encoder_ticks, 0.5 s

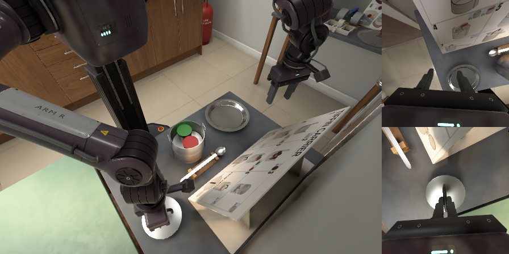R joints 100 32 -126 75 -61 15 -108, 569 -247 58, 0 0 -100, 89 -45 0, 8. L joints 111 25 -128 63 -72 30 -81, 620 255 180, 0 0 -100, -47 -88 0, 58. Torso joints 735. Camera 734 -273 612, -44 43 -78, 72 69 -3
3182,2410,612,2904,1349,2221,815,8,3309,2331,587,2764,1231,2384,1122,58,735

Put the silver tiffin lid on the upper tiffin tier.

3260,2441,676,2958,1236,2237,987,0,3309,2331,587,2764,1231,2384,1122,58,735
